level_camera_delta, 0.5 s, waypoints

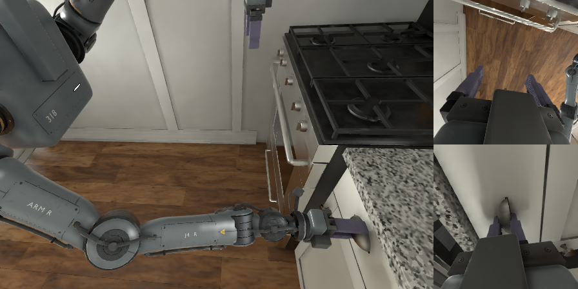R 311 533 201, 100 4 -8, -4 100 0, 23. L 92 239 669, 0 100 0, -2 0 -100, 94. Base. Camera 1323, -4 72 69, 100 6 0

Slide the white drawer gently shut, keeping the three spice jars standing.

R498501501500500501537 L501499500500500500500 B500500500
